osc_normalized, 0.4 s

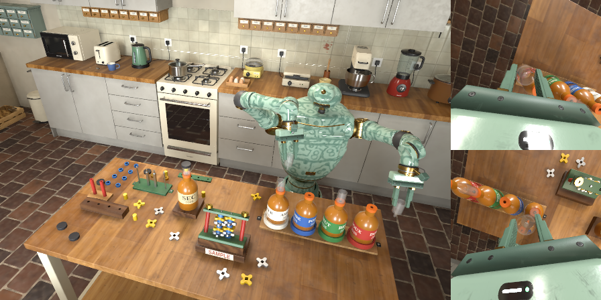R 535 -219 379, 38 10 -92, 30 -95 2, 37. L 718 197 304, 37 -5 -93, -11 -99 1, 36. Base. Camera 1627 -458 1106, -84 -3 -54, -5 100 2

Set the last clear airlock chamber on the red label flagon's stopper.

[0.000, 0.000, 0.000, 0.000, 0.000, 0.000, 0.52, 0.000, 0.002, 0.000, 0.000, 0.000, 0.000, 0.52, -0.020, 0.320, 0.083]
